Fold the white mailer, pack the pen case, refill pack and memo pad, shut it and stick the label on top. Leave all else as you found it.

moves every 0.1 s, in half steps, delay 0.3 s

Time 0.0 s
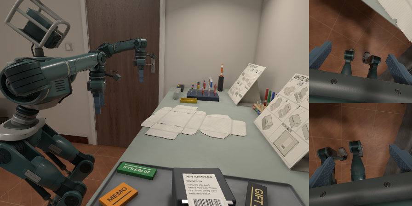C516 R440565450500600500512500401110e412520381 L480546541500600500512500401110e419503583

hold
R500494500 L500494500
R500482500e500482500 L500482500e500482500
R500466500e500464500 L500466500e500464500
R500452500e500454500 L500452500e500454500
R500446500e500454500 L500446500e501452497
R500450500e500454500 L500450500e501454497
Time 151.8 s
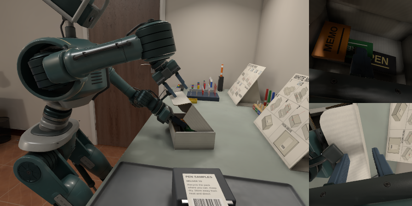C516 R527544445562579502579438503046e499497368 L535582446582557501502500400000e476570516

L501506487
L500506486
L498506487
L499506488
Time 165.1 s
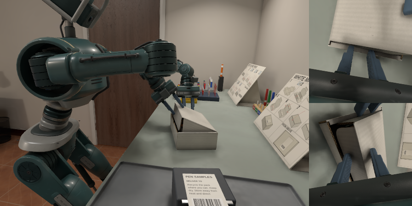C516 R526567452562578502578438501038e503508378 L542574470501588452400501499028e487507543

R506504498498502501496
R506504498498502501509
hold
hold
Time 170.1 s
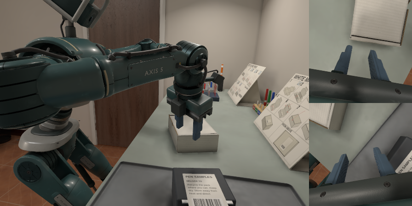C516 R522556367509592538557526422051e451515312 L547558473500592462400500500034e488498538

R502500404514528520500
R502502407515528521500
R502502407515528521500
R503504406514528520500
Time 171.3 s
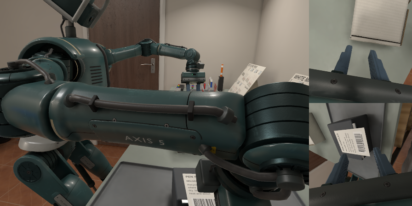C516 R524561316501581559498559419051e453518313 L547558473500593462400500500034e488498538

R504554545500500500496e487502495
R503556547e488508496
R501542533500498500488
R501518516
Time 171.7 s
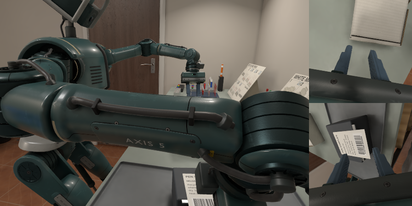C516 R524566321501581559498559419047e452518312 L547558473500593462400500500034e488498538

R502498506500500500484
R501486502
R500484500502500499485
R499486498
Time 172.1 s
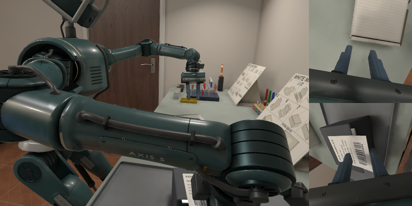C516 R525571325501581559498559419027e451519312 L547558473500592462400500500034e488498538

R501486497500500500485
R500486500
R500488500
R499492498
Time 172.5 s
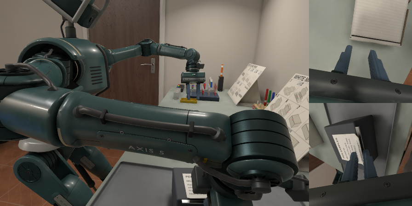C516 R525568325501581559498559419003e451519312 L547558473500592462400500500034e488498538

hold
hold
hold
hold
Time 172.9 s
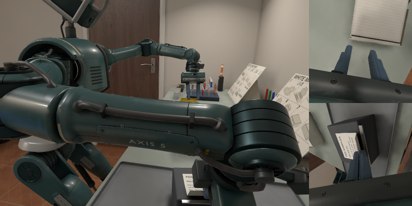C516 R525566326501581559498559419000e451518312 L547558473500592462400500500034e488498538

R499482506
R500462514
R500452522
R500452522
R501448516
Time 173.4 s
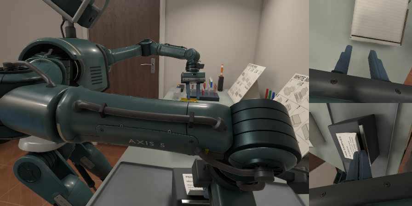C516 R525564326501581559498559419000e451518312 L547558473500593462400500500034e488498538

R502444511
R501438504
R501434497
R499456496
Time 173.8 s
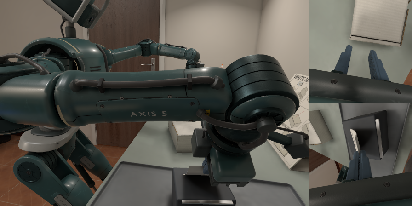C516 R525553330501581559498559419000e450516312 L547558473500592462400500500034e488498538

hold
R500500500
hold
hold
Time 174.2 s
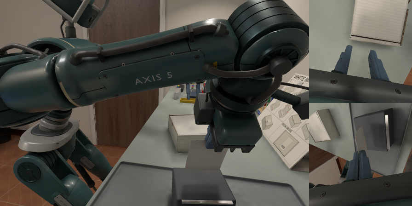C516 R525542330501581559498559419000e452514312 L547558473500592462400500500034e488498538

R500494500e497488499 L500494500e500490500
R500482500e497476499 L500482500e500478500
R500468500e497466499 L500468500e500468500
R500460500e500460500 L500458500e500460500
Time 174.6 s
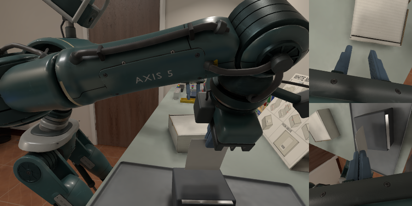C516 R525542330501581559498559419000e452513312 L547558473500592462400500500034e488498538

R500450500e500454500 L500448500e500452500
R500444500e500452500 L500442500e498448501
R500446500e500452500 L500448500e500452500
R500450500e500454500 L500452500e500454500
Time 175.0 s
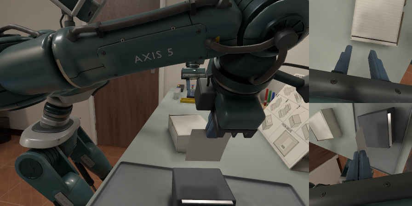C516 R525536330501581559498559419000e452507312 L547552473500592462400500500034e488492538

R500454500e500454500 L500456500e500454500
R500456500e500454500 L500454500e500454500
R500458500e499454498 L500458500e500456500
R500456500e499454498 L500456500e500454500
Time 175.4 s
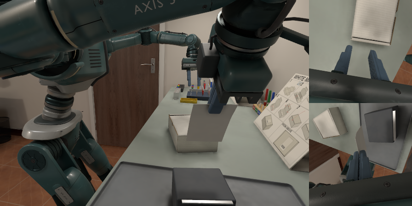C516 R525523330501581559498559419000e452495312 L547539473500592462400500500034e488479538

R500454500e500454500 L500456500e500454500
R500454500e500454500 L500454500e500454500
R500454500e500454500 L500454500e500454500
R500460500e497456499 L500460500e500456500
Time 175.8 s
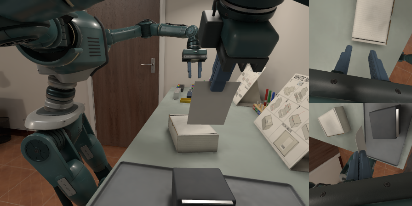C516 R525514330501581559498559419000e452485312 L547529473500592462400500500034e488469538

R500468500e497458499 L500470500e500460500
R500482500e497474499 L500482500e500474500
Le500490500
L500500500
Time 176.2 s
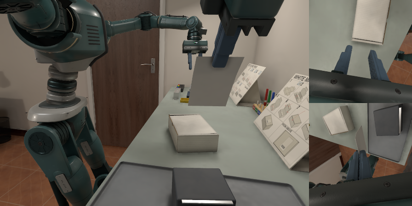C516 R525504330501581559498559419000e452475312 L547520473501592462400501500034e488459538

hold
hold
hold
R510524539498516497500 L497538495500498500500
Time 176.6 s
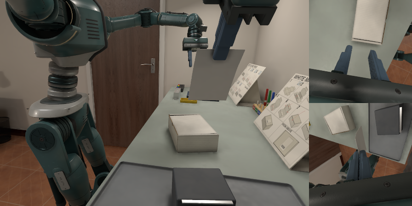C516 R525503330501581559498559419000e452474312 L547519473500593462400500500034e488458538

R517550578494532495500 L494578492
R517558595495538493500 L492598491500498500500
R517554595498538494500 L492594491500496500500e510534493
R516554594498540494500 L492596488500496500500
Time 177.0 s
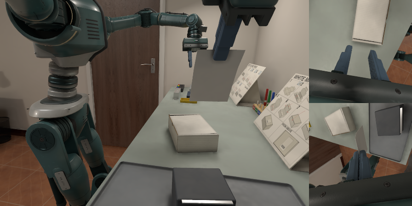C516 R526507335507582557493558419000e447475311 L547524472501593462400500499034e489462538

R517554592498540494500 L492594488500496500500
R516552594500540493500 L490596490
R516550594503540491500 L492588491500498500500e510540483
R513546590505538489500 L497554495500498500500
